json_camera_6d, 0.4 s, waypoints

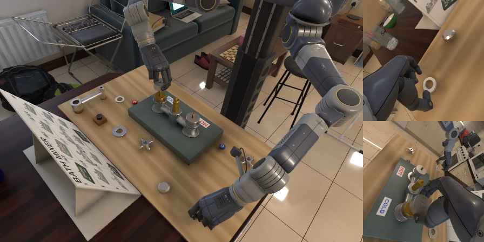R -79 -143 849, -6 70 71, 60 60 -53, 44, tips 15 17 124, 24 76 125, 6 76 125, -10 43 56, -22 42 51. L 77 274 675, -9 68 73, 95 -15 26, 27, tips 16 -18 106, 16 -76 108, 6 -44 74, -10 -40 66, -21 -39 59. Base. Camera 713, 7 -68 -73
{"right": {"position": [-0.079, -0.143, 0.849], "rotation": [0.800, -0.397, 0.451, 0.598, 0.597, -0.535], "gripper": 0.044, "thumb": [0.015, 0.017, 0.124], "index": [0.024, 0.076, 0.125], "middle": [0.006, 0.076, 0.125], "ring": [-0.010, 0.043, 0.056], "little": [-0.022, 0.042, 0.051]}, "left": {"position": [0.077, 0.274, 0.675], "rotation": [-0.290, -0.714, 0.638, 0.953, -0.154, 0.260], "gripper": 0.027, "thumb": [0.016, -0.018, 0.106], "index": [0.016, -0.076, 0.108], "middle": [0.006, -0.044, 0.074], "ring": [-0.010, -0.040, 0.066], "little": [-0.021, -0.039, 0.059]}, "base": [0.000, 0.000, 0.000]}

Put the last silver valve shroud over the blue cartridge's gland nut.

{"right": {"position": [-0.080, -0.137, 0.855], "rotation": [0.799, -0.390, 0.457, 0.597, 0.603, -0.529], "gripper": 0.029, "thumb": [0.016, 0.031, 0.122], "index": [0.023, 0.069, 0.124], "middle": [0.006, 0.069, 0.123], "ring": [-0.011, 0.043, 0.056], "little": [-0.022, 0.042, 0.051]}, "left": {"position": [0.077, 0.274, 0.675], "rotation": [-0.290, -0.713, 0.638, 0.953, -0.154, 0.260], "gripper": 0.027, "thumb": [0.017, -0.018, 0.106], "index": [0.016, -0.076, 0.107], "middle": [0.006, -0.044, 0.074], "ring": [-0.010, -0.040, 0.066], "little": [-0.021, -0.039, 0.059]}, "base": [0.000, 0.000, 0.000]}
